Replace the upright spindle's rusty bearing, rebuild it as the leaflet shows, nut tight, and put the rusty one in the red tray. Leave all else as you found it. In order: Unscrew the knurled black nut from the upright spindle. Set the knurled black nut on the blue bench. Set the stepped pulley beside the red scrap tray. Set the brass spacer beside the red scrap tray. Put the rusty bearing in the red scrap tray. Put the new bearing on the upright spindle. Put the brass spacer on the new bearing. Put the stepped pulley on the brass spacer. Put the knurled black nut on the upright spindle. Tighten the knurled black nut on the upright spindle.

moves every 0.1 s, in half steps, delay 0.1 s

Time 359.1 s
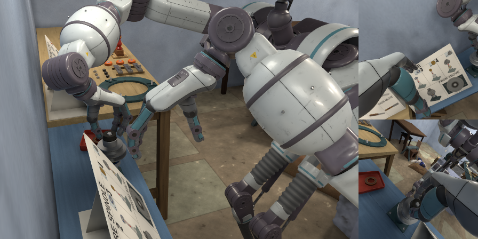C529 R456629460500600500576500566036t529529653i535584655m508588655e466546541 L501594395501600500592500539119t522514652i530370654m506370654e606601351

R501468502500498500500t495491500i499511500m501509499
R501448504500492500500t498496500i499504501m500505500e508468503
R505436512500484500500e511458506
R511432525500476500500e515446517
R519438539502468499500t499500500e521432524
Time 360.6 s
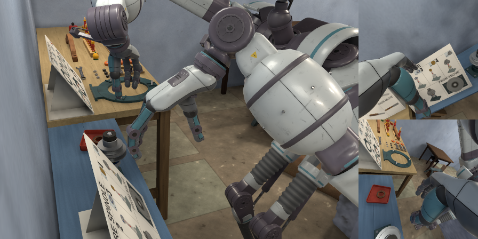C529 R466603483500600500532501595061t521517653i533599655m509599655e473523561 L501594395501600500592500539119t522514652i530370654m506370654e606601351

hold
hold
hold
hold
hold
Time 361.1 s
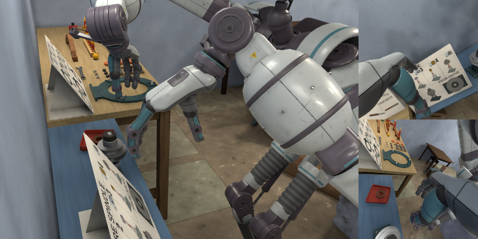C529 R466603483500600500532500595061t521517653i533599655m509599655e472523561 L501594396501600500592500539119t522514652i530370654m506370654e606601351

hold
hold
hold
hold
hold
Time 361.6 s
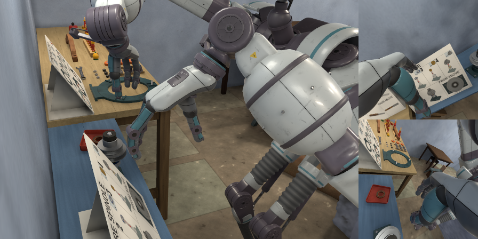C529 R466603483500600500532500595061t521517653i533599655m509599655e472523561 L501594395501600500592500539119t522514652i530370654m506370654e606601351

done
